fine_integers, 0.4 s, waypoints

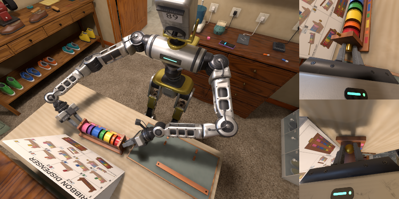R 549 -340 47, 10 72 -69, -97 -9 -24, 27. L 518 -43 50, 53 -66 -53, -75 -7 -66, 21. Base. Camera 688 178 799, -53 -27 -81, -47 88 1
54933,-34043,4706,-18455,15191,5345,2698,51818,-4319,5020,17221,-21368,15149,2120,0,0,0

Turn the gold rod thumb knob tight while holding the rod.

54963,-34014,4632,-18471,15527,5808,1828,51785,-4321,4992,16950,-21737,15921,1203,-2,-2,-4
